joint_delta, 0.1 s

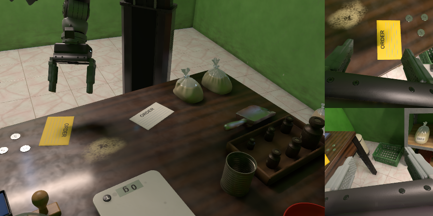R joints 91 34 61 122 -69 -79 148, 262 -342 224, 91 -18 -37, -23 -97 -8, 94. L joints -29 62 18 84 67 -31 152, 555 36 105, 60 21 -77, 27 -96 -5, 94. Torso joints 788. Camera 1174 483 568, -79 -23 -58, -32 95 6

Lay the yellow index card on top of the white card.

L499644400370692512351500
